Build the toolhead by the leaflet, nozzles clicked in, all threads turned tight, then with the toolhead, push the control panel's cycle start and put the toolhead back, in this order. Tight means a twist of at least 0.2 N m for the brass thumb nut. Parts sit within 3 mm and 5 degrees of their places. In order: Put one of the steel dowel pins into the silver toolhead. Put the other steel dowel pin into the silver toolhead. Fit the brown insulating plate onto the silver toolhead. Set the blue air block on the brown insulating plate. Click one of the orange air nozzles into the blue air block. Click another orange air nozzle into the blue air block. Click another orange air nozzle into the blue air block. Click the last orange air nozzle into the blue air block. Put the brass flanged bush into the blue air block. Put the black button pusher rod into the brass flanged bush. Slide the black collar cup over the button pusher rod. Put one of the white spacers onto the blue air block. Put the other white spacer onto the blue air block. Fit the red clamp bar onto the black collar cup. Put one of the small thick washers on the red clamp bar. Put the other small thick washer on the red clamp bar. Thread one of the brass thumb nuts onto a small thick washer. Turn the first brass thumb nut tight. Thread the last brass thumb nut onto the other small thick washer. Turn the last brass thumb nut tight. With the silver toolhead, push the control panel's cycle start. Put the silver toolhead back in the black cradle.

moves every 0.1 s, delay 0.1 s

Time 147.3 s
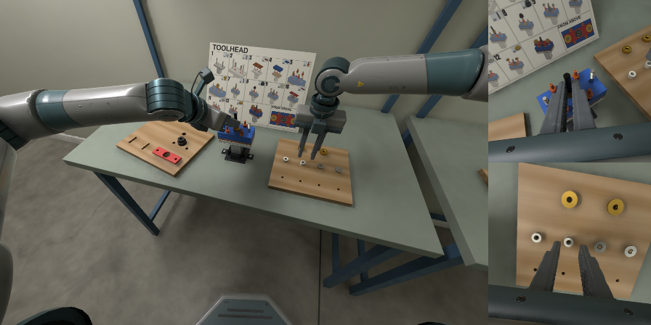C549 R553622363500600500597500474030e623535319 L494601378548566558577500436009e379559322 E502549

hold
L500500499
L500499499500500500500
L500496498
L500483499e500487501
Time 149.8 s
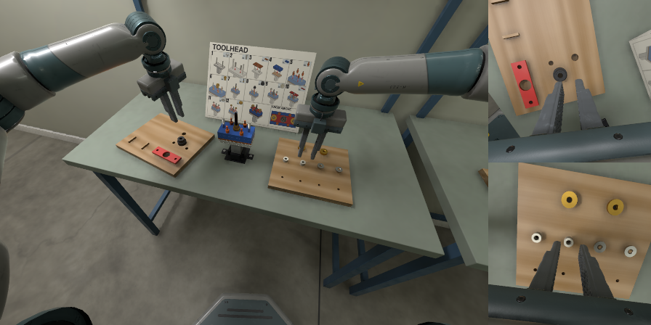C549 R553622363500600500597500474030e623535319 L442607390498599514551489586020e381550323 E502549

L496547496488476497500
L499530496493485498500
L500515497
hold
hold
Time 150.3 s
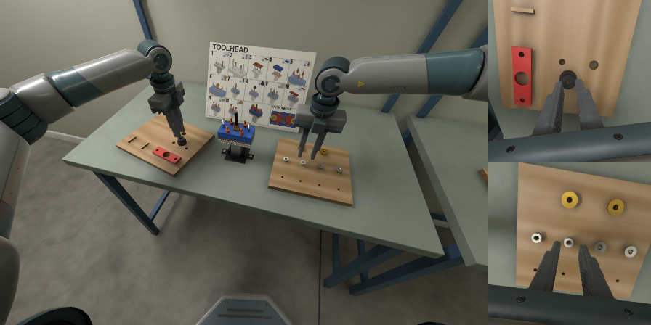C549 R553622362500600500597500474030e623535319 L441622389500600500526500597020e384559325 E502549

hold
hold
L499509498500500500524e502503501
L498519497e502507501
L498523497
L499520498
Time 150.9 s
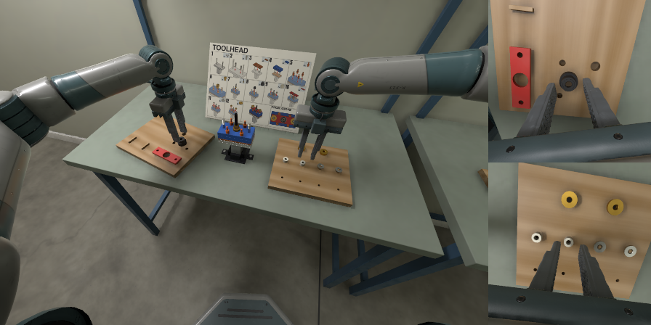C549 R553622363500600500597500474030e623535319 L440626389500600500525500597044e384560325 E502549

L500512499
hold
hold
hold
hold
L500499499500500500460
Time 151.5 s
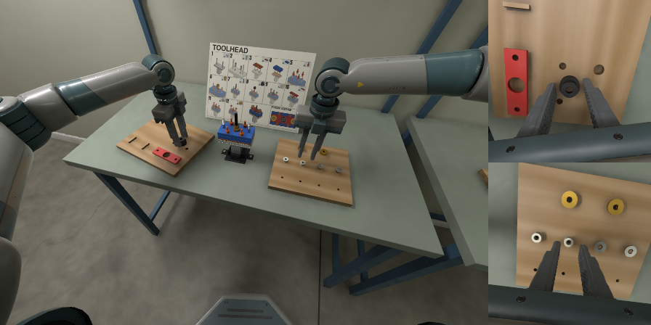C549 R553622363500600500597500474030e623535319 L440630389500600500525500597044e383563325 E502549

L500499499500500500460
L500499499500500500460
L500500499500500501476
L500499499
hold
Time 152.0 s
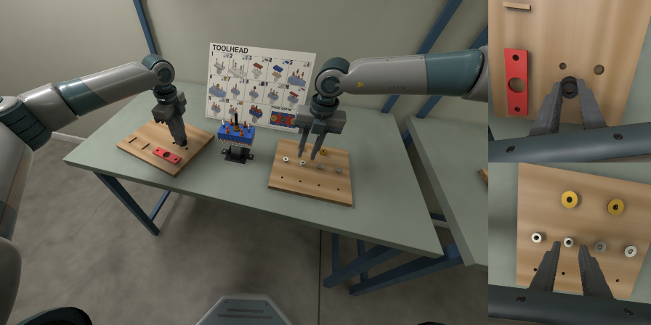C549 R553622363500600500597500474030e623535319 L440630389500600500525500597025e384563325 E502549

L500499499500500500500
hold
L500493499
L500483499
L500468499
L501454499
